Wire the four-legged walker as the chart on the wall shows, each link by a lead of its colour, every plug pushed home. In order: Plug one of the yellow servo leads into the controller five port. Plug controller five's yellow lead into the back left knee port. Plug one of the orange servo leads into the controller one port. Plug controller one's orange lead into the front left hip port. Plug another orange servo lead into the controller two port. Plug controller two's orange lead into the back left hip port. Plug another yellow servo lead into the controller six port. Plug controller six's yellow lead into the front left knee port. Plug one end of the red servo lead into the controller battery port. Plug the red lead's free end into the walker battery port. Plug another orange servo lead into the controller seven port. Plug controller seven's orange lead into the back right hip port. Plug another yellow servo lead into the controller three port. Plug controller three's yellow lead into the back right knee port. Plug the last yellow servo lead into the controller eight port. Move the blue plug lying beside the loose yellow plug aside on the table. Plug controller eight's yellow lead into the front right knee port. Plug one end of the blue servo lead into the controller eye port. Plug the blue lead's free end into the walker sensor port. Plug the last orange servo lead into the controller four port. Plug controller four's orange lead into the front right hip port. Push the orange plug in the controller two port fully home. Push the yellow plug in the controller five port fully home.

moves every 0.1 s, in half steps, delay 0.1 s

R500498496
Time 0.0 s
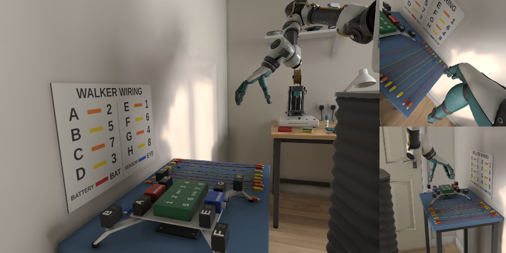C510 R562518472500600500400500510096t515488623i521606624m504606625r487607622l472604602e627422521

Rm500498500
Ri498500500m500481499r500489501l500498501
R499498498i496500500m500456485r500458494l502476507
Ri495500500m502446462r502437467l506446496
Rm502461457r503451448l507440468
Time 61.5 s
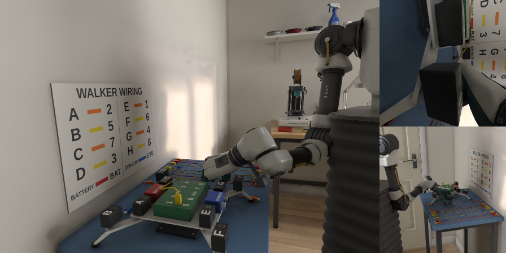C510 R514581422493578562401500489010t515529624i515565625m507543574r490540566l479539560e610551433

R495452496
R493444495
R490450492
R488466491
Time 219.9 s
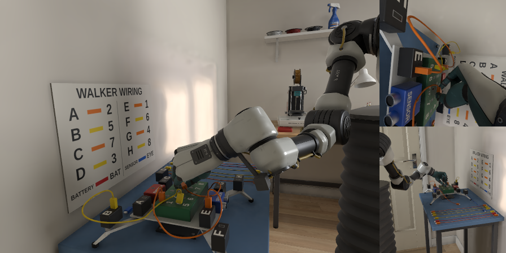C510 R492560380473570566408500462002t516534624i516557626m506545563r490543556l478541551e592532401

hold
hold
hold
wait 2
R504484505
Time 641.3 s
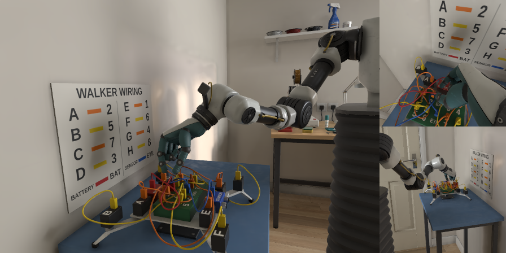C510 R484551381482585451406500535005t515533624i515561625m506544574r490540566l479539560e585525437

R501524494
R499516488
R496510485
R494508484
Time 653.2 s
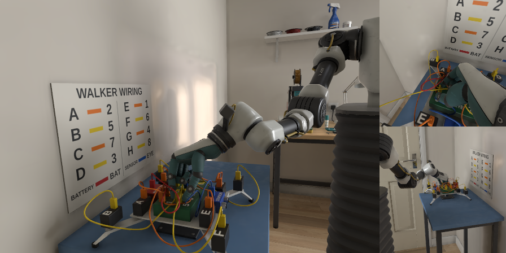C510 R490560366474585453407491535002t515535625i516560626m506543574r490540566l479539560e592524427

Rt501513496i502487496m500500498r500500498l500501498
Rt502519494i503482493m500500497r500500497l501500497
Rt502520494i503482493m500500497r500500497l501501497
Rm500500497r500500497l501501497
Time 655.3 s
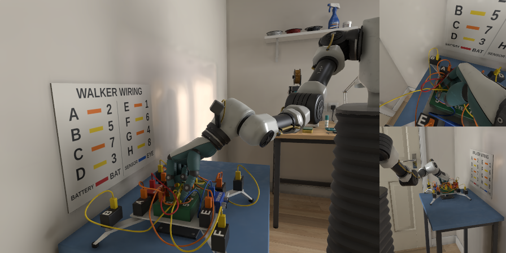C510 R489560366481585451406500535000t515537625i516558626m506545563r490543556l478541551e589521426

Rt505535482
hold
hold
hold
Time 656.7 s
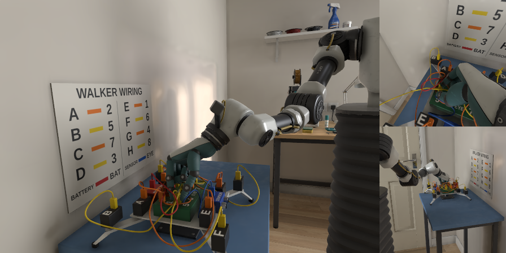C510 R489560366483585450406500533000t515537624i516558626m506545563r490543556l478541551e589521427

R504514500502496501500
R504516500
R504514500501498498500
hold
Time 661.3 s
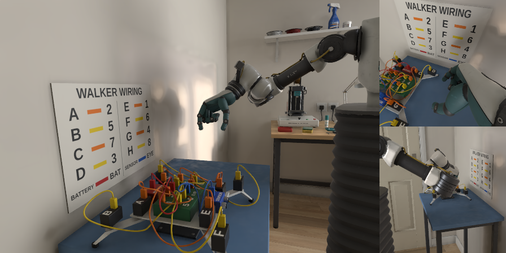C510 R515534429484585450405500531038t515510624i515583626m506543575r490541566l478539560e584511516

hold
hold
hold
hold
R500498496
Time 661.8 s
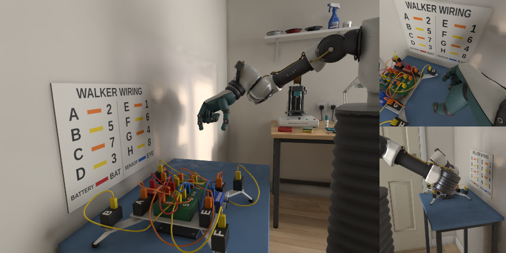C510 R515534430484585450405500530038t515510624i515583626m506543575r490541566l478539560e583509518

hold
R501498494
hold
hold
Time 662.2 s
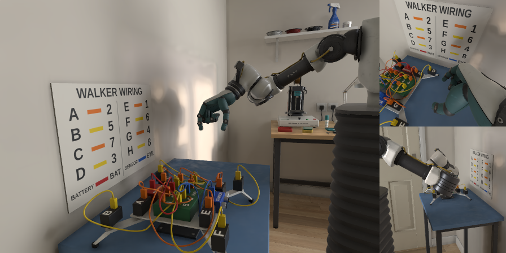C510 R515534429484585450405500530038t515510624i515583626m506543575r490541566l478539560e584511517

R501498498
hold
hold
hold
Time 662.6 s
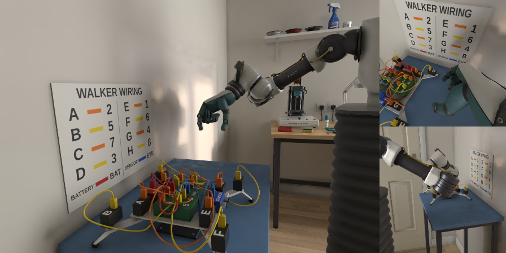C510 R515534429484585450405500531038t515510624i515583626m506543575r490541566l478539560e584511516

hold
hold
hold
hold
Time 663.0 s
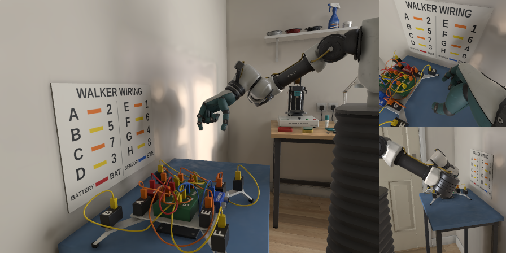C510 R515534429484585450405500531038t515510624i515583626m506543575r490541566l478539560e584511516

hold
hold
hold
hold
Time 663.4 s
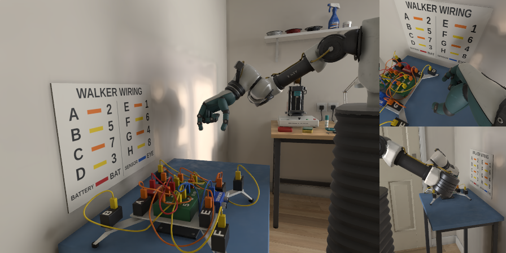C510 R515534429484585450405500531038t515510624i515583626m506543575r490541566l478539560e584511516

done
